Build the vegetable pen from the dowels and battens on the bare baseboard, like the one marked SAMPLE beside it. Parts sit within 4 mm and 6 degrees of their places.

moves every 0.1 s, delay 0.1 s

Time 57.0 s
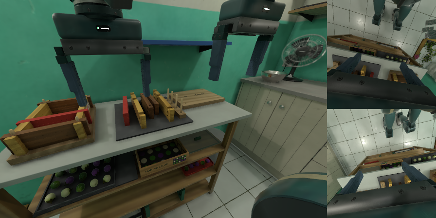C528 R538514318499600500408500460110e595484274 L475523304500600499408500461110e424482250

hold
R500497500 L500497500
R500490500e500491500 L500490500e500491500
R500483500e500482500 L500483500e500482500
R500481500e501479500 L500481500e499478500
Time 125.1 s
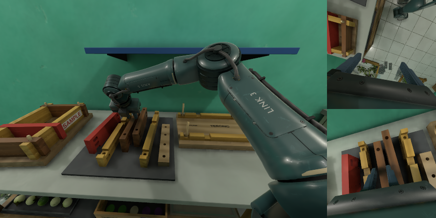C528 R460577369502585552600501495028e529510321 L365523271501600500506500400110e378502205

R500513500500500500473
R500507500
hold
hold
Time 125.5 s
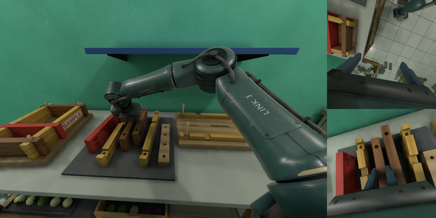C528 R460580369502585553600501495024e528511321 L365523271501600500506500400110e378502205

R500503500500500500500
R500498500
R501490500
R501474500
R502462499
R508456499
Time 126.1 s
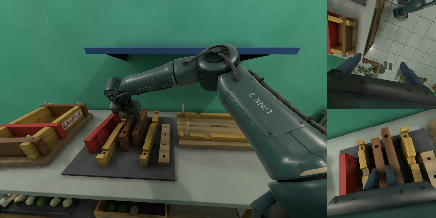C528 R460572369502585553600501495024e530507320 L365523271501600500506500400110e378502205

R517456499e518478491
R530464497
R542476496
R552489496
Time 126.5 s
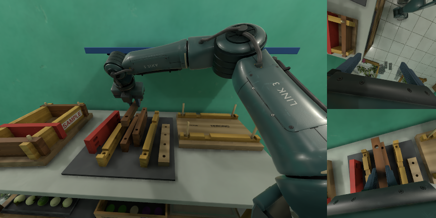C528 R470555368502585553600501495024e543499317 L365523271501600500506500400110e379502205

R557497496
R559500496
R559500496e556502489
R559501495
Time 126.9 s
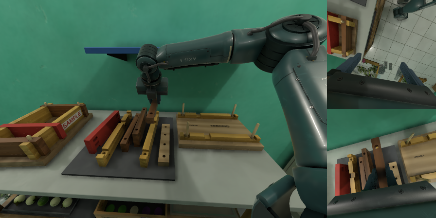C528 R495553366502585553600501495024e569499314 L365523271501600500506500400110e378502205

R559501495
R559501496500500499500e555526487
R558500496e553532485
R558500495499500499500e551538482
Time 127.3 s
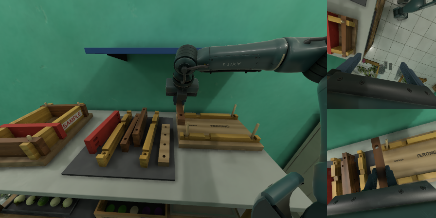C528 R521554365502585553600501496024e593509307 L365523271501600500506500400110e378502205

R559500495e546541479
R559500496e541540475
R558500496
R557500496500500499500
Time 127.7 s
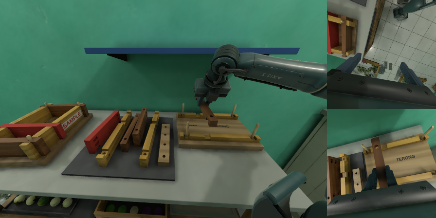C528 R546554362502585553600500496024e611527297 L365523271501600500506500400110e378502205

R556500497
R548500498
R536500498
R522503499
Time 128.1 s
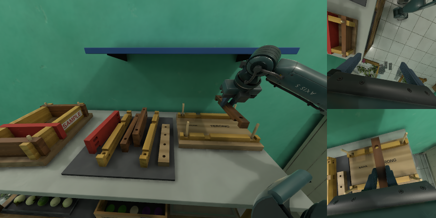C528 R570554361502585553600500496024e619542288 L365523271501600500506500400110e378502205

R511506500
R504505500
hold
hold
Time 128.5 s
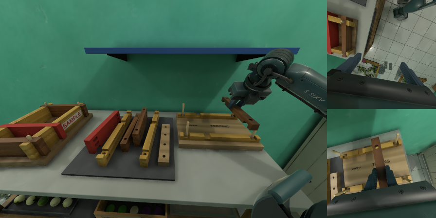C528 R573556361503585553600499496024e620545286 L365523271501600500506500400110e378502205

hold
R504501503
R510503506
R519505512
R527507518
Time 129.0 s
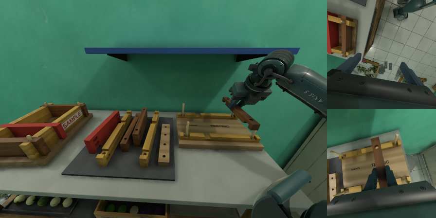C528 R576557363503585553600499496024e620546286 L365523271501600500506500400110e378502205

R533509522
R535510522501500500500
R530509519
R522508514
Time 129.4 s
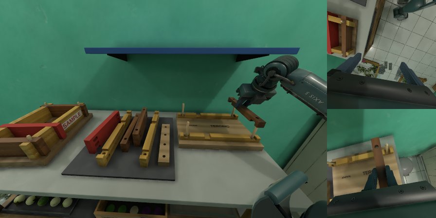C528 R592561373503585553600499496024e621549284 L365523271501600500506500400110e378502205

R512509508
R504510503
R500508500498500500500
R499505499497500501500
